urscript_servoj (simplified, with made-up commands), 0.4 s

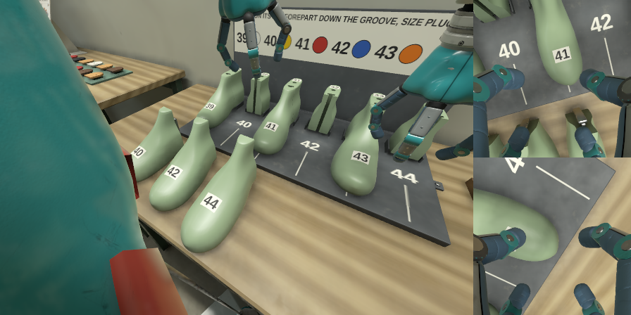R joints 89 5 -84 64 -96 82 72, 466 60 149, 10 -8 -99, -99 -7 -9, 63, tips 0 -38 123, 38 0 123, 0 38 123, -38 0 123. L joints 50 83 -48 135 -108 80 24, 388 324 223, 31 0 -95, 71 -66 23, 65, tips 0 39 123, 39 0 123, 0 -39 123, -39 0 123. Torso joints 511. Base. Head 51 43. Camera 132 64 310, 46 57 -68, 78 -63 0
right: servoj([1.5606, 0.0924, -1.4579, 1.1114, -1.6830, 1.4317, 1.2646])
right: rq_move(128)
right: set_thumb([0.000, -0.038, 0.123])
right: set_index([0.038, 0.000, 0.123])
right: set_middle([0.000, 0.038, 0.123])
right: set_ring([-0.038, 0.000, 0.123])
left: servoj([0.8657, 1.4487, -0.8454, 2.3597, -1.8767, 1.3980, 0.4126])
left: rq_move(123)
left: set_thumb([0.000, 0.039, 0.123])
left: set_index([0.039, 0.000, 0.123])
left: set_middle([0.000, -0.039, 0.123])
left: set_ring([-0.039, 0.000, 0.123])
set_torso([0.511])
set_base([0.000, 0.000, 0.0000])
set_head([0.8901, 0.7493])

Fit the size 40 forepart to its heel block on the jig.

right: servoj([1.5609, 0.0843, -1.4574, 1.0972, -1.6817, 1.4311, 1.2572])
right: rq_move(127)
left: servoj([0.8632, 1.4509, -0.8460, 2.3555, -1.8757, 1.3948, 0.4068])
set_base([-0.066, -0.010, 0.1191])
